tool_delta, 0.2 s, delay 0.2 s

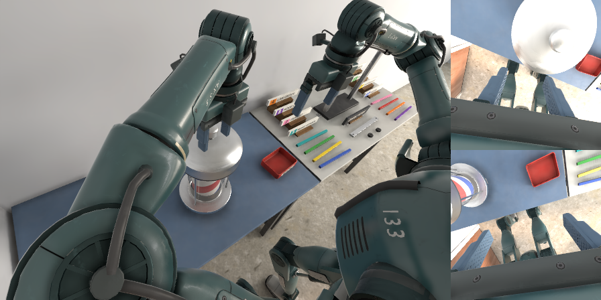R 274 350 461, -1 100 0, 86 1 51, 110. L 16 350 319, 0 100 1, 69 0 72, 56. Base. Camera 766, 9 77 63, 99 -11 0

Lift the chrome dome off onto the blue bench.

R500500500 L500500500 B542539398
